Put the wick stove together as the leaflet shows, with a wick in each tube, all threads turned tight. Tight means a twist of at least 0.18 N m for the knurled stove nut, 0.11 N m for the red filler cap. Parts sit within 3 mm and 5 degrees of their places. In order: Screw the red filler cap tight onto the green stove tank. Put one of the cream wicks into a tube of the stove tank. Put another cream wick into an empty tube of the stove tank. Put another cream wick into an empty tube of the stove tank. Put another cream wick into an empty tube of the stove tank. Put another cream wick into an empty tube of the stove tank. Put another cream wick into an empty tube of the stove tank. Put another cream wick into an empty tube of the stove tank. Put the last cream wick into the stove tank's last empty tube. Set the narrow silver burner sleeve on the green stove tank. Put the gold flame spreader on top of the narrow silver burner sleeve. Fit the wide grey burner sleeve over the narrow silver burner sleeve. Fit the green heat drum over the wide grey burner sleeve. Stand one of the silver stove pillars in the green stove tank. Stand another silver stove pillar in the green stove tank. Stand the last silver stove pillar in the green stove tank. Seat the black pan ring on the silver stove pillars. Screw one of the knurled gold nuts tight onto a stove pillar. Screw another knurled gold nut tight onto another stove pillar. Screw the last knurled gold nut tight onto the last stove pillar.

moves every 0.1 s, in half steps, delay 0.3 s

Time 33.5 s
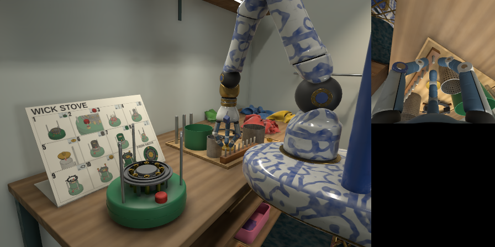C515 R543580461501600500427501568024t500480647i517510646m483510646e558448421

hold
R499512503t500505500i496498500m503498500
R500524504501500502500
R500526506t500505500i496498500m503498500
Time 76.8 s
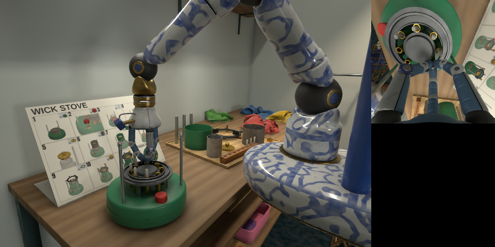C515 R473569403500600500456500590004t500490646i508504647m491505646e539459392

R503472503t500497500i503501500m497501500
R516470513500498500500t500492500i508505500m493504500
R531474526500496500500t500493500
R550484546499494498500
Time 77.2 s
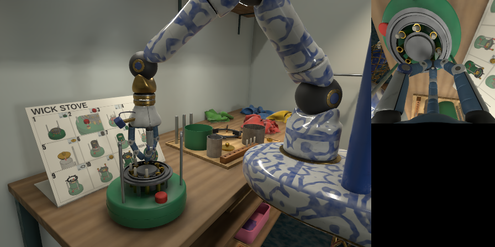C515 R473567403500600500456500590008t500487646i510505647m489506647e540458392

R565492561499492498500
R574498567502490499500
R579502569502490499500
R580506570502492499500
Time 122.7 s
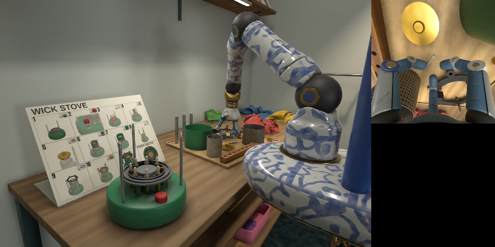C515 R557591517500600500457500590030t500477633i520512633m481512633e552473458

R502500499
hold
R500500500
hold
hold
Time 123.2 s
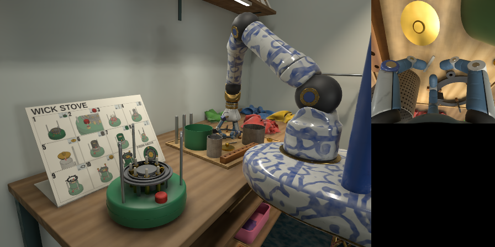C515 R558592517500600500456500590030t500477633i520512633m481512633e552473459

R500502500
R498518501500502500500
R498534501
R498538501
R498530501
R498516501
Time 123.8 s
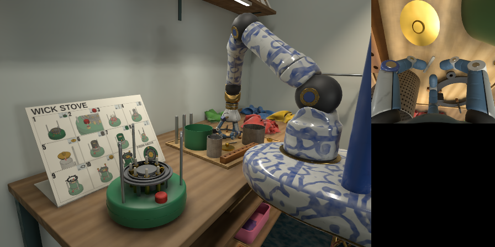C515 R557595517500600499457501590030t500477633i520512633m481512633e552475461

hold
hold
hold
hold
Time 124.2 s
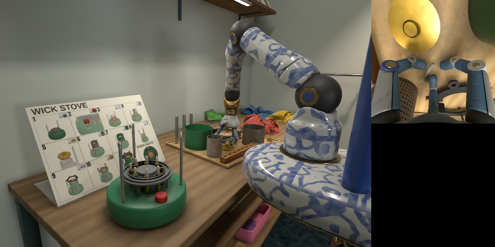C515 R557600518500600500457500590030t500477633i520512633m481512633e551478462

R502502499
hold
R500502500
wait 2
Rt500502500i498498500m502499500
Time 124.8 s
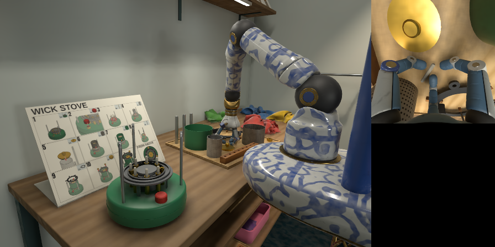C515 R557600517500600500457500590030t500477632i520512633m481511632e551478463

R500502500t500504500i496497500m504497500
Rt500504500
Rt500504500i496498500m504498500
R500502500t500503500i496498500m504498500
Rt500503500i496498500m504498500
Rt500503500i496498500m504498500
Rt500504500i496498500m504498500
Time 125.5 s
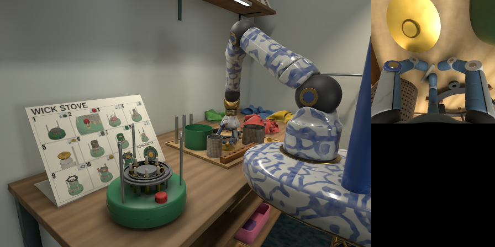C515 R557600517500600500457500590020t500482632i515509632m485509632e551478463

R500502500i496498500m504498500
Rt500504501i496498501m504498501
Rt500499500i498499500m504498500
Ri501500500m504497500
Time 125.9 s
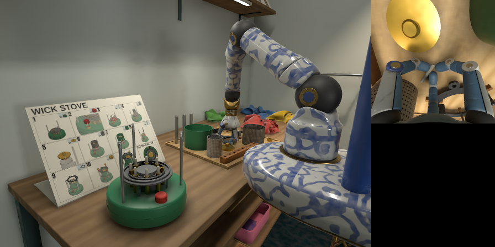C515 R557600517500600500457500590011t500486632i511506632m489506632e551478463

Rt500498500m504497500
Rm504497500
Rt500502499i497498498m501498498
Rt500504498i494497497m503497497
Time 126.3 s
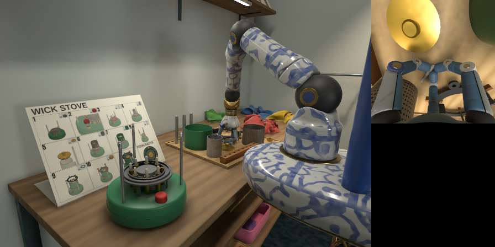C515 R557600518500600500457500590007t500485632i510506632m493505632e551478463

R499502498
hold
hold
hold
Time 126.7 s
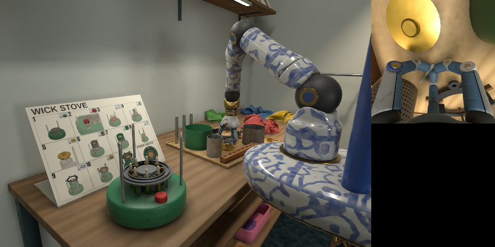C515 R557600518500600500457500590005t500486632i507505631m494504632e551478463

hold
hold
R500502500
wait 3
R500494500
R500488500
R500484500
R500482500
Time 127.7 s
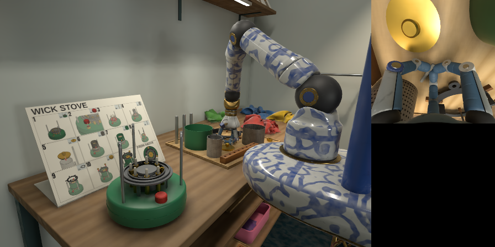C515 R557600518500600500457500590004t500486632i507505631m494504632e551478462

R500478500
R500474500
R500472500
R500472500
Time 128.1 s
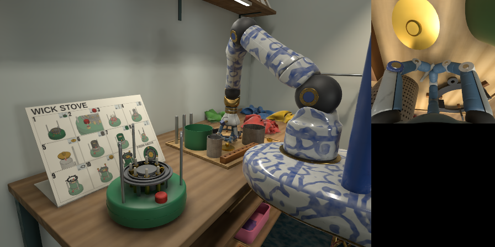C515 R557596518500600500457500590004t500486632i507505631m494504632e552475461

R500482500
hold
R500498500
hold
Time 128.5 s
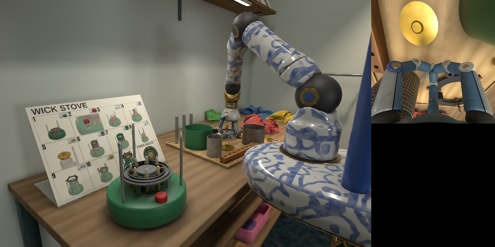C515 R557591517500600500457500590004t500486632i507505631m494504632e552472458

hold
hold
R504490483499498503500
R510480461497496508500
R514476435494492511500
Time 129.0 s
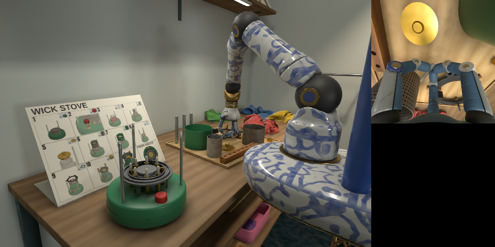C515 R557591517500600500457500590004t500486632i507505631m494504632e552472458

R516482415493490514500
R514488401491488515500
R508490397489488515500
R497492395487488516500
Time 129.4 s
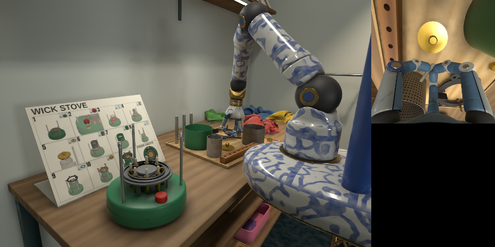C515 R559587504492600496452499588004t500486632i507505631m494504632e560463453

R483496394487488516500
R468498398487486516500e513480475
R451498405487486514500
R437500414487488514500
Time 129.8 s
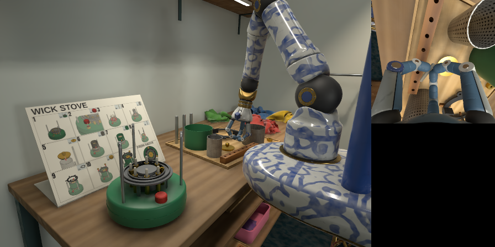C515 R558585481481597488445499583004t500486632i507505631m494504632e569454446

R428502422487488516500
R423504431487488514500
R423508437487488514500
R436512451488490514500
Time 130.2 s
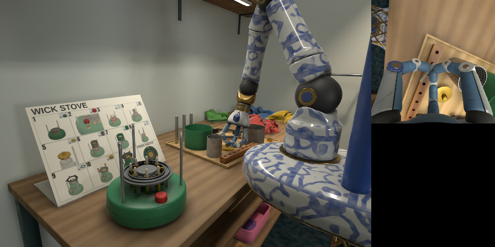C515 R545585462472593478437500578004t500486632i507505631m494504632e568452443

R456516469491494510500
R476520484
R491520495
R498516501
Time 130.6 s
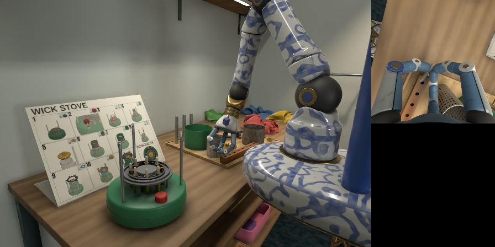C515 R532588451467589469432500573004t500486632i507505631m494504632e564455445

R501512502
R501508502
hold
R504500505
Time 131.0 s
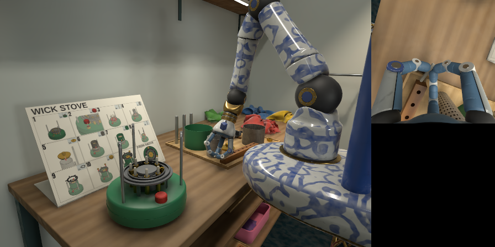C515 R530591451466588468432500573004t500486632i507505631m494504632e563458449

R508498508
R508496508503500497500
R504492505508500492500
R503490503509498490500
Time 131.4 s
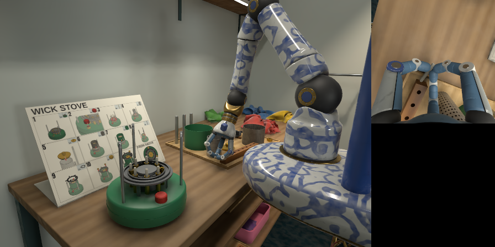C515 R531592452466588468432500573004t500486632i507505631m494504632e563458449

R505490502509500490500t500504498
R506492504509500490500
R504492505509500490500m503497497
R504492505509500490500
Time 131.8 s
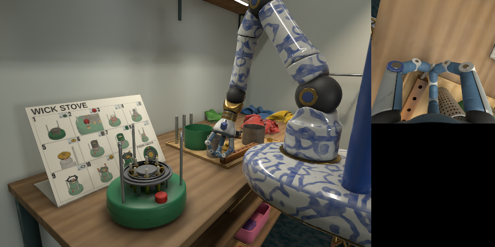C515 R532590453472592473432500573004t500486632i507505631m494505632e562456444

R504492505511500491500
R506494504509500490500
R506494504509500490500
R504494505509500490500i497497498
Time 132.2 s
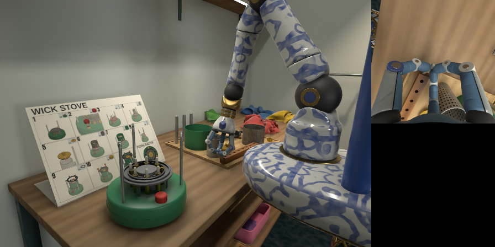C515 R534588454478596480431500573004t500486632i507505631m494504632e561453438

R504494505509500490500
R505494507509500492500
R507496506509500492500
R507496506509500490500
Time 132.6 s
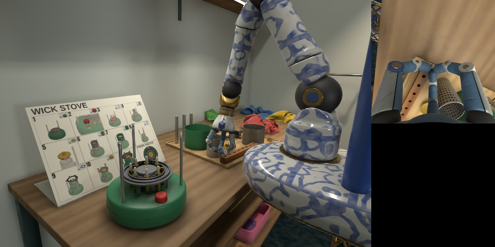C515 R535587455485598486431500573003t500486632i507505631m494503632e559452433

R505498507511500489500
R507498506511500489500
R507498506509500490500
R507498506509500490500
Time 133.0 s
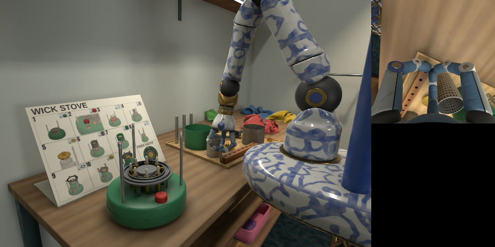C515 R537586457492599493431500573003t500486632i507505631m494503632e556451428

R507500506509500492500
R504500505
Rt500502499
Rt500501500
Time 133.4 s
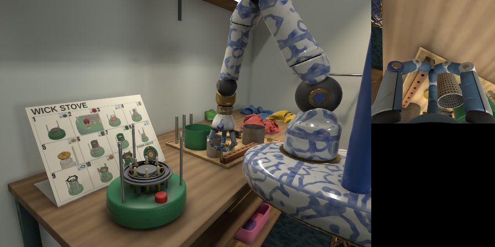C515 R538586458499600500431500573002t500487632i507505631m494502632e554451424

Rt500500502i499500502m501501501
Rt500503502i497499502m502500501
Rt500504501
Rt500505500
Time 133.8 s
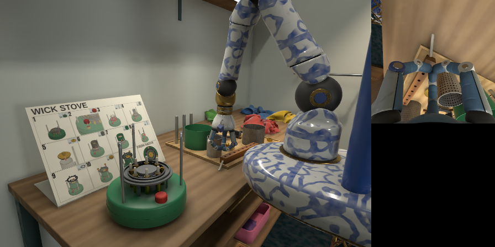C515 R538586458500600500431499573001t500489631i507503631m494502632e553451424

R497500497500496500500t500506500
R488500488502488499500t500502498i495497496m505498497
R480500478501478497500t500503497i494496496m506497496
R475500472503472497500t500503497
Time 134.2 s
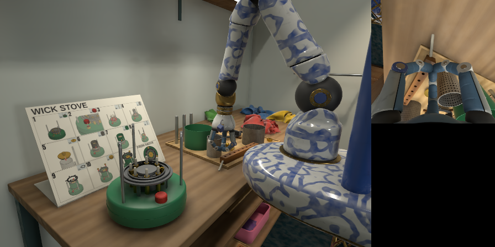C515 R538586458500600500431500572000t500492634i506504635m493503634e553451424

R472500470504470498500
R472500469504470498500
R474500470503472497500
R478500474501476497500
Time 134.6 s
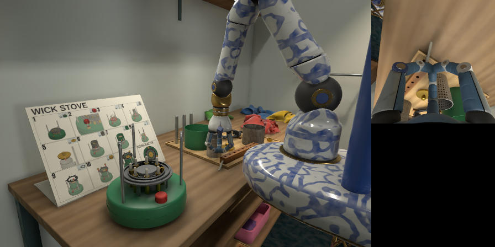C515 R533586453501600503418500557000t500492633i506503634m493503634e551451419

R483500481502482499500
R492500491
R497500497500498500500
hold
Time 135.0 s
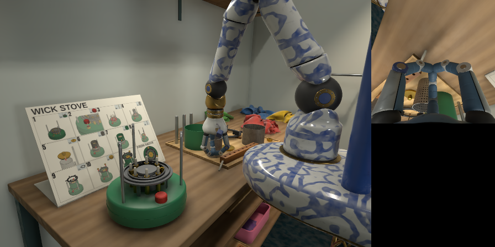C515 R528586448502600505409500542000t500492633i506503634m493503634e549451415

hold
Rt500502499i495497497m505498497
Rt500491507i505503505m494505506
Rt500467516i530517516m473517516
Rt500448517i547527516m451530516
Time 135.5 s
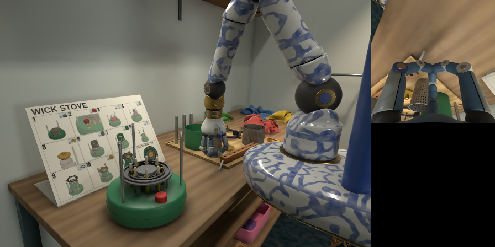C515 R528586447502600505409500541000t500492633i506503634m493503634e549451415

Rt500446508i552530509m449530508
Rt500458498i539523498m460523498
Rt500474495i524514495m476513495
Rt500488497i512507496
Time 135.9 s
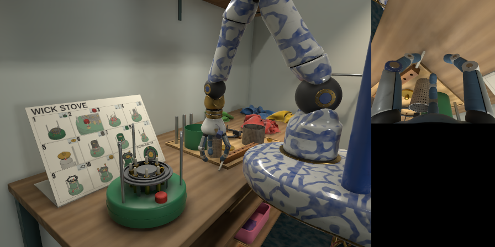C515 R528586447502600505409500541094t500444652i546527652m453528652e549451415

Rm495503498
Rt500498499
Rt500501500
Rt500513500i495497500m505497500
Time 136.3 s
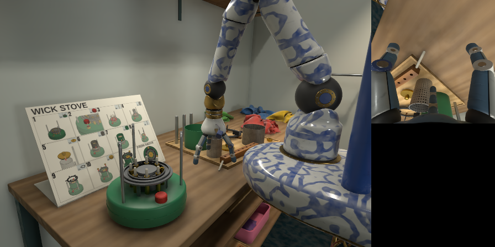C515 R528586447502600505409500541142t500419647i570540647m430540647e549451415

R502500499500498500500t500513500i490494500m510494500
Rt500510500m510494500
Rt500506499i492495499m509495499
Rt500505499i491495499m509495499
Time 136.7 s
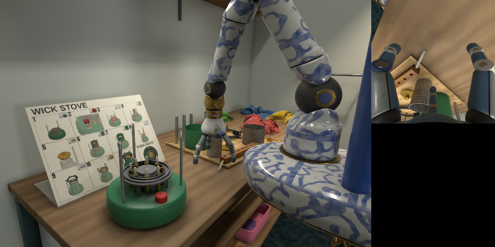C515 R528586447502600505408500540132t500429647i565538647m434538647e549451415

Rt500504500i491495500m510495500
R501500502t500505500i490494500m510494500
Rt500506500i490494500m511494500
Rt500508500i490494500m510494500
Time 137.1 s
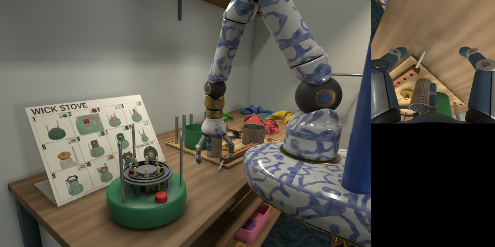C515 R528586447502600505408500540110t500436646i554531647m446531646e549451415

Rt500508500i490494500m510494500
R502502499t500508500i490494500m510494500
Rt500508500i490494500m510494500
Rt500508500i489494500m510494500
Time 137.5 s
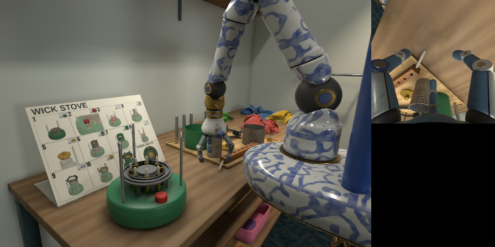C515 R528586447502600505408500540086t500444647i543524647m458524647e549451415

Rt500510500i489494500m510494500
R503500501t500512500i489494500m510494500
R503502501t500512500i489494500m510494500
Rt500512500i489494500m511494500
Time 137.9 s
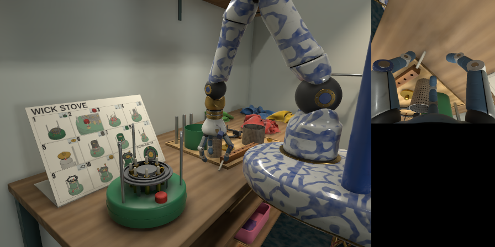C515 R528587447502600505408500540061t500454647i530517647m470518647e549451415

R502502499t500512500i495497500m505497500
Rt500512500i495497500m505497500
R503500501t500509500i499499500m501499500
R503500501t500502499i493496498m507496498
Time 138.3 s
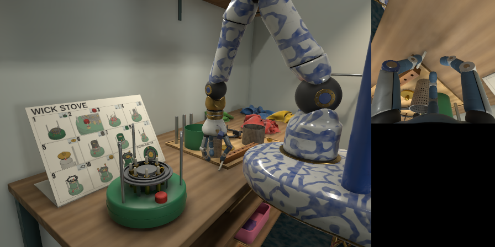C515 R529587447502600505408500540034t500469647i519511647m481511647e549452416

R503502501t500502500i499499500m501499500
R503502501t500502499i498499499m502499499
R504502500t500506499i495497498m504498498
R504502498t500502500i501501500m499501500
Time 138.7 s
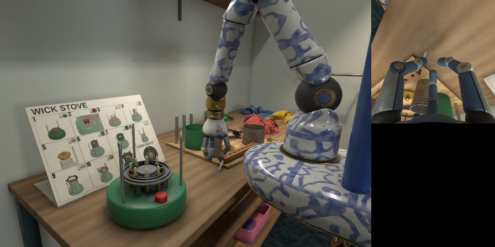C515 R529587448502600505408500540023t500477646i515509646m485509646e549452416

R504502498t500501500i499500500m501499500
R504504500t500500501i504502501m497502501
Rm498501501
R503502501
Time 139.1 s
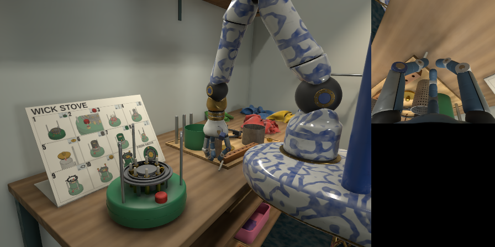C515 R530588447502600505408500540019t500481646i514508646m485508646e549452416

R504502500
R505504502
R504504500
R504502500
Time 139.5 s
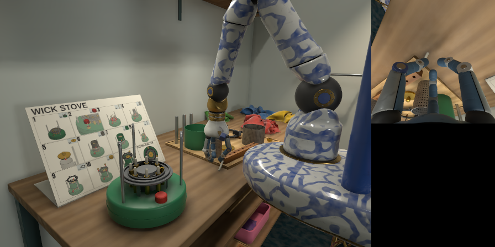C515 R531589447502600505408500540022t500481647i517509646m484509646e549452417

R504502500
R504504500
R504504500
R504504500
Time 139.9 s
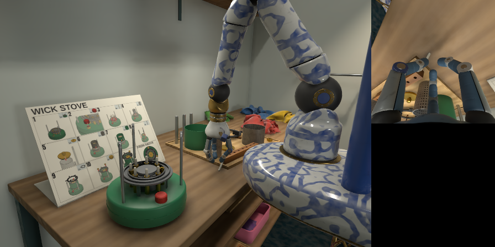C515 R532589448502600505408500540022t500481647i517509646m484509646e549452418

R505504502
R505504502
R506504500
R506504500
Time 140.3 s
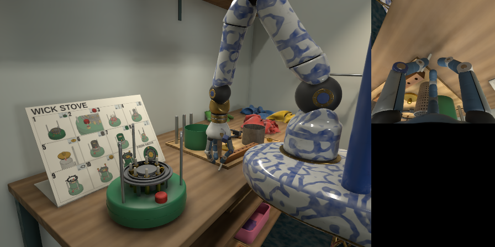C515 R533590448502600505408500540022t500481647i517509646m484509646e549453419

R506504500
hold
hold
hold
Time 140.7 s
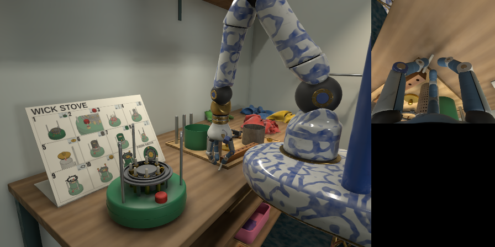C515 R534591448502600505408500540022t500481647i517509646m484509646e549453420

R501500502
hold
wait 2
R500502500
R500508500500502500500
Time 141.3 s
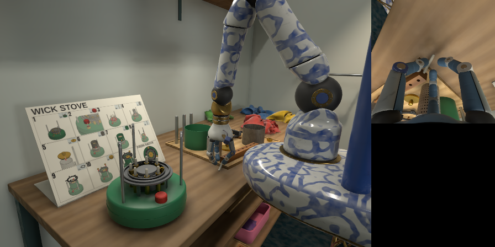C515 R534592448502600505408500540022t500481647i517509646m484509646e549453421

R500510500
R500512500
R501512502
R501510502
R500510500499502503500
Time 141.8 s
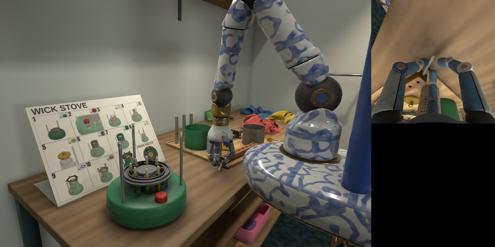C515 R534594448502600505409500541022t500481647i517509646m484509646e547454422

R499512498
R500510500500500500500
R500508500
R500508500
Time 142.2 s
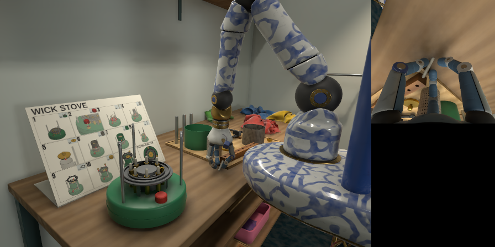C515 R534596448501600504409500542022t500481647i517509646m484509646e546456425

R501506502
R500504500
R500502500
R500502500
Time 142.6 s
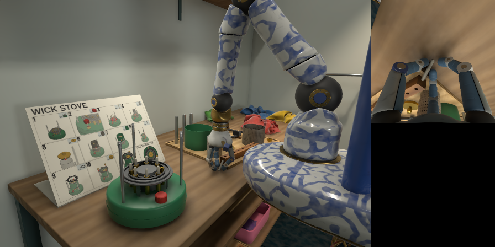C515 R534598448502600505409500541022t500481647i517509646m484509646e545457427

R500504500
R500500500
hold
hold
hold
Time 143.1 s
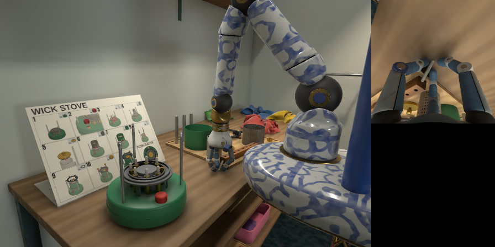C515 R534598448502600505409500541022t500481647i517509646m484509646e545457427

hold
hold
Rt500503500i498499500m502499500
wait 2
Ri498499500m502499500
Ri498499500
Rm502499500
Ri498499500
Ri498499500m502499500
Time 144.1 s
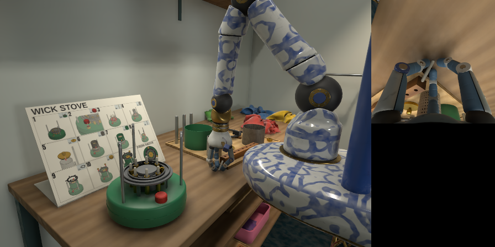C515 R534598448502600505409500541017t500484647i514508646m486508646e545457427

hold
Ri498499500m502499500
Ri498499500
hold
Rm501499500
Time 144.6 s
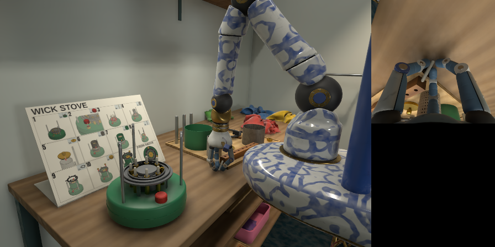C515 R534598448502600505409500541013t500484647i512507646m488507647e545457427

hold
hold
hold
hold
